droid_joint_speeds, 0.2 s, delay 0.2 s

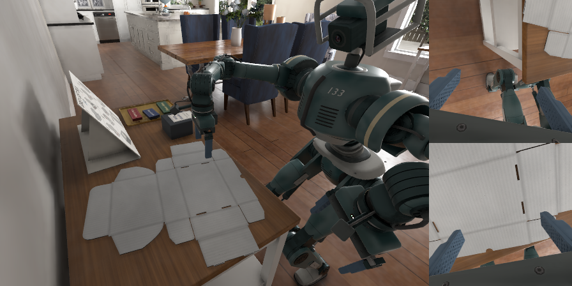R joints 98 18 -89 79 97 -95 62, 508 -52 128, 0 0 -100, 0 -100 0, 110. L joints 21 95 -11 115 113 -86 19, 354 370 133, 6 -31 -95, -10 -95 31, 110. Torso joints 251. Base. Camera 681 558 551, -28 -79 -55, -95 32 2

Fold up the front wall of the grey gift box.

[0.04, -0.01, 0.02, -0.02, 0.03, -0.04, -0.01, 0.00, 1.31, -0.47, -1.30, 0.08, -0.06, 0.02, -0.32, 0.00, -0.025, 0.000, 0.000, 0.00]
